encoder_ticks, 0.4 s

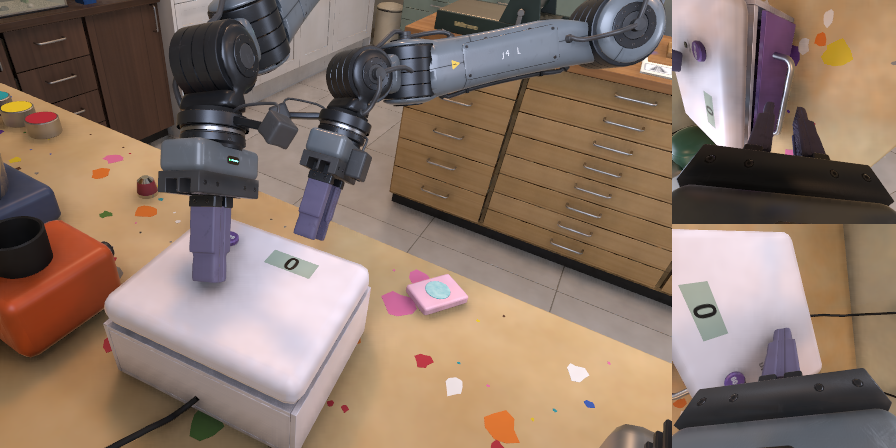R joints 39 -16 6 42 -5 -48 90, 720 -19 128, 50 34 -79, 85 -1 53, 0. L joints 23 2 -61 72 29 -64 130, 546 -10 75, 60 7 -80, -79 -9 -60, 27. Torso joints 610. Camera 966 250 454, -71 -38 -60, -52 85 7
2490,1865,2113,2524,1994,1500,3075,0,2312,2076,1352,2863,2382,1324,3525,27,610

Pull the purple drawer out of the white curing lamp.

2490,1866,2114,2514,1995,1503,3074,0,2317,2040,1396,2763,2333,1400,3537,27,610
